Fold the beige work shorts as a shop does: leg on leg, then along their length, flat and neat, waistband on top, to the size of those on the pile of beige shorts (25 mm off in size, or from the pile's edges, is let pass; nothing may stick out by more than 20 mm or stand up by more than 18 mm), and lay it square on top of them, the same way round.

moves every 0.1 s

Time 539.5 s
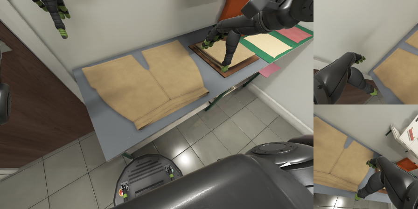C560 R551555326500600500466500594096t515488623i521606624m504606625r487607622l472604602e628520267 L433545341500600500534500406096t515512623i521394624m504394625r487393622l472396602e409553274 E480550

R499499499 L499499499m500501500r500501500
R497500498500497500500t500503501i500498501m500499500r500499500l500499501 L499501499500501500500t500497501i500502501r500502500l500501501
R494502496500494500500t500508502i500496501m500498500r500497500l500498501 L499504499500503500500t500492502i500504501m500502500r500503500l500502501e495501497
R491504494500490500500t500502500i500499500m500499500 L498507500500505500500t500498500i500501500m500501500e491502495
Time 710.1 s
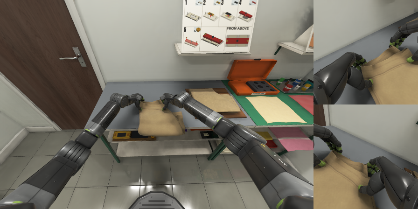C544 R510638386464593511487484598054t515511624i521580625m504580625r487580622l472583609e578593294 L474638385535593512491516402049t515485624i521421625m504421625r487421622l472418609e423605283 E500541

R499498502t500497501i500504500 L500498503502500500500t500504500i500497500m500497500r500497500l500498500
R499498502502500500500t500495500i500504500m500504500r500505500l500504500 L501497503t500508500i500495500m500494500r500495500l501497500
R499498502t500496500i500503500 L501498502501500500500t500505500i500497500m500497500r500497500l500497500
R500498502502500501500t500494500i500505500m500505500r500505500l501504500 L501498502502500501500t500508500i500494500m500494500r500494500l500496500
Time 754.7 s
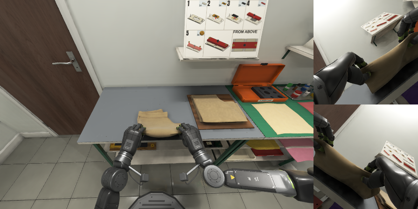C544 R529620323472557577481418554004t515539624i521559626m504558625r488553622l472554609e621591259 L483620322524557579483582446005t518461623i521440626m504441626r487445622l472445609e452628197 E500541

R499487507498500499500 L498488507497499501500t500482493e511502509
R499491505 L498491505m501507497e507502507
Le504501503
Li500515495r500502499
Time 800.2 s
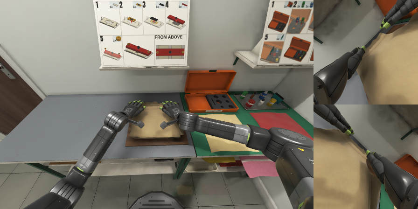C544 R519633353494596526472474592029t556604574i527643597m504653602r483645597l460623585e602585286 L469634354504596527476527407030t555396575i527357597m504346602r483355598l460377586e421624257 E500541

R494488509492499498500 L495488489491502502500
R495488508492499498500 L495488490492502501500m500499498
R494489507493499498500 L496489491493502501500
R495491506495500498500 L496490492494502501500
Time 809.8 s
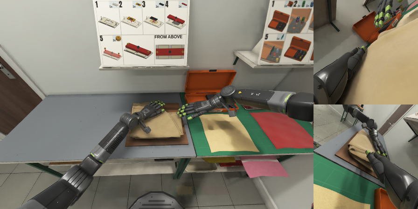C544 R556630348486599501401486505029t556604574i527643597m504653602r483645597l460623585e612549287 L498643364530588536443547432028t555396575i527357597m504349606r483355598l460377586e426621266 E500541

L499502499
L499504499
L499505499
L499506499
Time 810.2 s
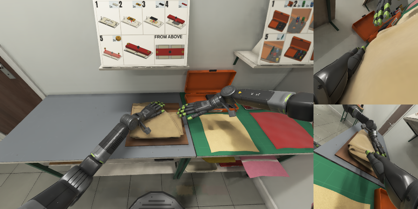C544 R556630348486599501401486505029t556604574i527643597m504653602r483645597l460623585e612550287 L498645364530588536443547432028t555396575i527357597m504349606r483355598l460377586e426621266 E500541

L499506499
L499506499
L499506499m500496495
Lm500496494
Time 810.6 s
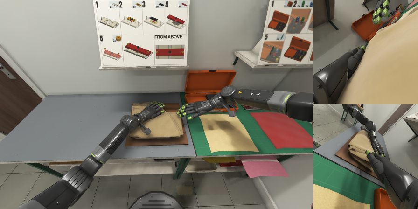C544 R556630348486599501401486505029t556604574i527643597m504653602r483645597l460623585e612550287 L498647364530588536443547432029t555396574i527357597m504348604r483355598l460377586e426621266 E500541

R499499500 L499505499m500496494
L499506499m500496493
Lm500497494
L499506499m500497493
Lm500497494
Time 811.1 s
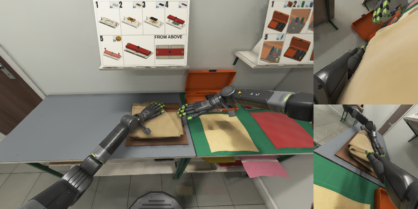C544 R556630349486599501401486505029t556604574i527643597m504653602r483645597l460623585e611550287 L498647364530588536443547432030t556396574i527357597m504345600r483355598l460377586e426621266 E500541

Lm500499498
Lm500502503
hold
hold
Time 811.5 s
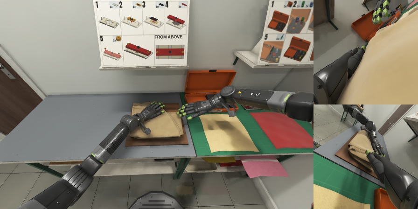C544 R556630349486599501401486505029t556604574i527643597m504653602r483645597l460623585e611550287 L498647364530588536443547432029t556396574i527357597m504346601r483355598l460377586e426621267 E500541

hold
Lm500500501
R499500500
R498502500
R498504500
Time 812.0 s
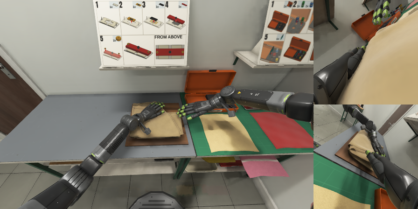C544 R556631349486599501401486505029t556604574i527643597m504653602r483645597l460623585e611550288 L498647364530588536443547432030t556396574i527357597m504346602r483355598l460377586e426621267 E500541

R498505500
R499506500
R499506500
R499505501
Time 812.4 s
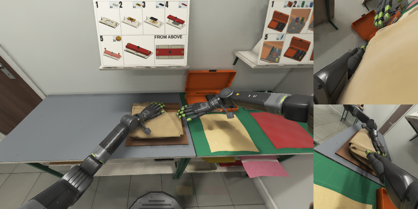C544 R556633349486599501401486505029t556604574i527643597m504653602r483645597l460623585e611552288 L498647364530588536443547432030t556396574i527357597m504346602r483355598l460377586e426621267 E500541

R498505501
R498505500
R499505500
R499505500
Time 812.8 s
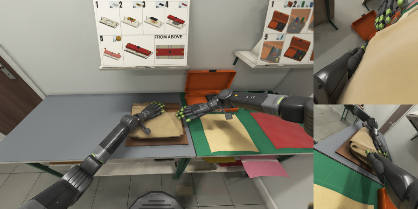C544 R555636349486599501401486505029t556604574i527643597m504653602r483645597l460623585e610553289 L498647364530588536443547432030t556396574i527357597m504346602r483355598l460377586e426621267 E500541

R499505500
R499505501
R499505501
R498505500
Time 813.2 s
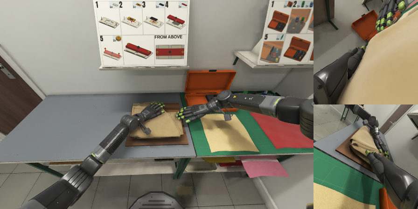C544 R555638349486599501401486505029t556604574i527643597m504653602r483645597l460623585e609555289 L498647364530588536443547432030t556396574i527357597m504346602r483355598l460377586e426621267 E500541

R498505500
R499505500
R499504500 Lt499500500
hold
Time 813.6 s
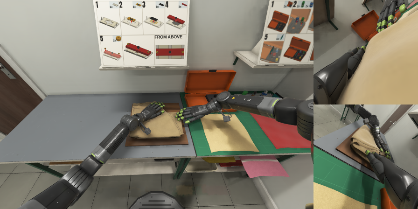C544 R555640350486599501401486505030t556604574i527643597m505654601r483645597l460623585e609556290 L498647364530588536443547432029t555396574i527357597m504346602r483355598l460377586e426621267 E500541

R499501500m500499501 Lt499500500
Lt499500500
hold
L499507499t499500500
Rm499498503 Lt498499500
L499506499t498499501
R499501500499500499500
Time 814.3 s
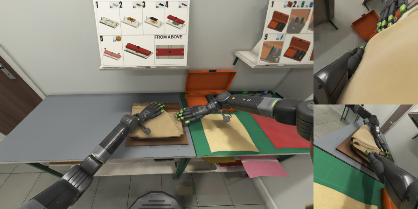C544 R555640350485599501401485505030t556604574i527643597m504654601r483645597l460623585e609557290 L498647364530589535443547432028t552395574i527357597m504346602r483355598l460377586e426621267 E500541

R500502500 Lt499501501
R501503500499500498500 L499507499
R502504500m499497503 Lt500501500
R502504501m499496504 Lt502501500
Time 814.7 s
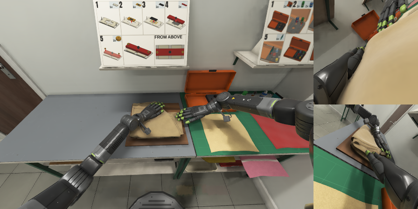C544 R555641350485599500401485505031t556604574i527644597m504656599r483645597l460623585e608557290 L498647364530588536443547432028t550395574i527357597m504346602r483355598l460377586e426621267 E500541

R502503501m499495506 Lt501500500
R503502501r500500501 Lt499500500
R505502501m499493508 Lt500500501
R506502501
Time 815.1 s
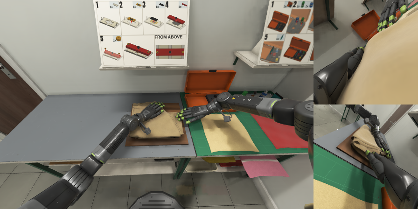C544 R556641350485599500401485505031t556604574i527644596m505656599r483646597l460623585e608558290 L498647364530589535443546432028t549394574i527357597m504346602r483355598l460377586e426621267 E500541

R506502502m499492509 Lt502501501
R507502502m499492509
R507502502m499491510 Lt501501500
R507502502
